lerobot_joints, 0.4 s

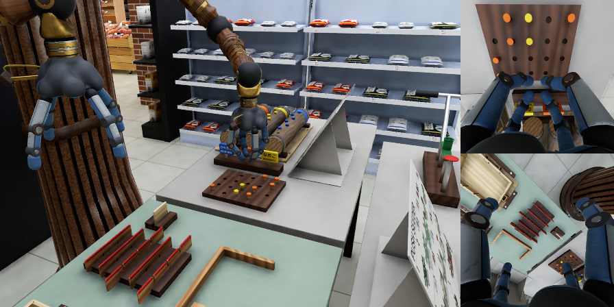R joints 91 60 -102 125 59 -97 -55, 474 -423 339, 0 0 -100, 0 100 0, 195, tips 0 -110 179, 109 0 179, 0 109 179, -109 0 179. L joints 45 43 -101 87 43 -81 98, 599 132 105, -1 1 -100, -68 -73 0, 29, tips 0 24 179, 24 0 179, 0 -24 179, -24 0 179. Torso joints 642. Base. Camera 1100 -882 621, -45 79 -41, 87 48 -2
{"right_j1.pos": 91.4, "right_j2.pos": 60.5, "right_j3.pos": -102.4, "right_j4.pos": 124.9, "right_j5.pos": 58.8, "right_j6.pos": -97.4, "right_j7.pos": -55.3, "right_grip.pos": 100, "right_thumb_x.pos": 0.0, "right_thumb_y.pos": -109.6, "right_thumb_z.pos": 178.9, "right_index_x.pos": 109.4, "right_index_y.pos": 0.0, "right_index_z.pos": 179.0, "right_middle_x.pos": 0.0, "right_middle_y.pos": 109.4, "right_middle_z.pos": 179.0, "right_ring_x.pos": -109.4, "right_ring_y.pos": 0.0, "right_ring_z.pos": 179.0, "left_j1.pos": 44.9, "left_j2.pos": 43.2, "left_j3.pos": -100.8, "left_j4.pos": 86.8, "left_j5.pos": 43.1, "left_j6.pos": -80.9, "left_j7.pos": 97.7, "left_grip.pos": 15, "left_thumb_x.pos": 0.0, "left_thumb_y.pos": 24.4, "left_thumb_z.pos": 178.6, "left_index_x.pos": 24.4, "left_index_y.pos": 0.4, "left_index_z.pos": 178.5, "left_middle_x.pos": -0.4, "left_middle_y.pos": -24.0, "left_middle_z.pos": 178.8, "left_ring_x.pos": -24.4, "left_ring_y.pos": 0.0, "left_ring_z.pos": 179.0, "t1.pos": 641.9, "forward.pos": 0.0, "left.pos": 0.0, "turn_left.pos": 0.0}

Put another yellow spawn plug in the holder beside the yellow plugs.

{"right_j1.pos": 91.5, "right_j2.pos": 60.4, "right_j3.pos": -102.4, "right_j4.pos": 125.0, "right_j5.pos": 58.8, "right_j6.pos": -97.4, "right_j7.pos": -55.2, "right_grip.pos": 100, "right_thumb_x.pos": 0.0, "right_thumb_y.pos": -109.6, "right_thumb_z.pos": 178.9, "right_index_x.pos": 109.4, "right_index_y.pos": 0.0, "right_index_z.pos": 179.0, "right_middle_x.pos": 0.0, "right_middle_y.pos": 109.4, "right_middle_z.pos": 179.0, "right_ring_x.pos": -109.4, "right_ring_y.pos": 0.0, "right_ring_z.pos": 179.0, "left_j1.pos": 31.2, "left_j2.pos": 42.1, "left_j3.pos": -94.7, "left_j4.pos": 77.7, "left_j5.pos": 42.9, "left_j6.pos": -77.7, "left_j7.pos": 100.7, "left_grip.pos": 15, "left_thumb_x.pos": 0.0, "left_thumb_y.pos": 24.5, "left_thumb_z.pos": 178.6, "left_index_x.pos": 24.6, "left_index_y.pos": 0.4, "left_index_z.pos": 178.5, "left_middle_x.pos": -0.4, "left_middle_y.pos": -24.0, "left_middle_z.pos": 179.5, "left_ring_x.pos": -24.7, "left_ring_y.pos": 0.1, "left_ring_z.pos": 179.2, "t1.pos": 642.0, "forward.pos": 0.2, "left.pos": 0.1, "turn_left.pos": 0.0}
